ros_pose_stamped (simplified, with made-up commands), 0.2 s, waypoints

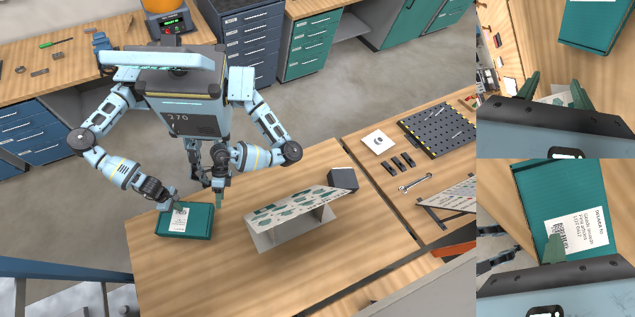R 468 -15 93, 13 38 -92, 99 -3 12, 0. L 455 190 220, 64 1 -77, -77 -1 -64, 60. Base. Camera 766 335 1151, -49 -8 -87, -10 99 -4
right_pose: {position: {x: 0.4675, y: -0.0147, z: 0.0931}, orientation: {x: -0.695, y: -0.690, z: -0.183, w: 0.092}}
right_gripper: {position: 0.0000}
left_pose: {position: {x: 0.4548, y: 0.1898, z: 0.2202}, orientation: {x: -0.670, y: 0.660, z: -0.237, w: 0.242}}
left_gripper: {position: 0.0599}
base: {forward: 0.0000, left: 0.0000, turn_left: 0.000}

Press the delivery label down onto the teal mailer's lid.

right_pose: {position: {x: 0.4673, y: -0.0148, z: 0.0911}, orientation: {x: -0.695, y: -0.690, z: -0.181, w: 0.092}}
right_gripper: {position: 0.0003}
left_pose: {position: {x: 0.4544, y: 0.1896, z: 0.2198}, orientation: {x: -0.671, y: 0.659, z: -0.238, w: 0.243}}
base: {forward: 0.0001, left: 0.0000, turn_left: 0.000}
